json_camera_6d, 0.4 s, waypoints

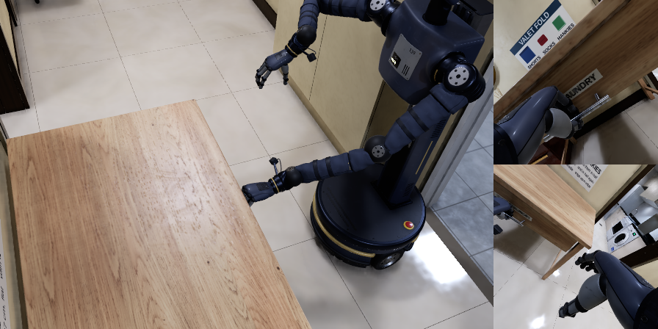R 102 -314 1856, -13 68 72, -93 16 -32, 90, tips 15 -6 125, 21 99 125, 4 99 125, -12 100 122, -27 98 106. L -27 148 1741, -58 69 44, 73 19 66, 0, tips 15 -36 124, 19 -46 122, 4 -44 122, -12 -49 120, -28 -52 110. Base. Camera 2046, 6 -67 -74
{"right": {"position": [0.102, -0.314, 1.856], "rotation": [0.334, 0.714, -0.615, -0.934, 0.163, -0.318], "gripper": 0.090, "thumb": [0.015, -0.006, 0.125], "index": [0.021, 0.099, 0.125], "middle": [0.004, 0.099, 0.125], "ring": [-0.012, 0.100, 0.122], "little": [-0.027, 0.098, 0.106]}, "left": {"position": [-0.027, 0.148, 1.741], "rotation": [-0.377, -0.698, 0.609, 0.726, 0.186, 0.662], "gripper": 0.000, "thumb": [0.015, -0.036, 0.124], "index": [0.019, -0.046, 0.122], "middle": [0.004, -0.044, 0.122], "ring": [-0.012, -0.049, 0.120], "little": [-0.028, -0.052, 0.110]}, "base": [0.000, 0.000, 0.000]}

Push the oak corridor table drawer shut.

{"right": {"position": [0.102, -0.314, 1.856], "rotation": [0.332, 0.714, -0.616, -0.934, 0.160, -0.319], "gripper": 0.090, "thumb": [0.015, -0.006, 0.125], "index": [0.021, 0.099, 0.125], "middle": [0.004, 0.099, 0.125], "ring": [-0.012, 0.099, 0.122], "little": [-0.028, 0.100, 0.105]}, "left": {"position": [-0.033, 0.145, 1.734], "rotation": [-0.382, -0.701, 0.602, 0.719, 0.183, 0.670], "gripper": 0.000, "thumb": [0.019, -0.069, 0.109], "index": [0.020, -0.039, 0.119], "middle": [0.004, -0.042, 0.121], "ring": [-0.012, -0.049, 0.120], "little": [-0.027, -0.049, 0.109]}, "base": [0.000, 0.000, 0.000]}
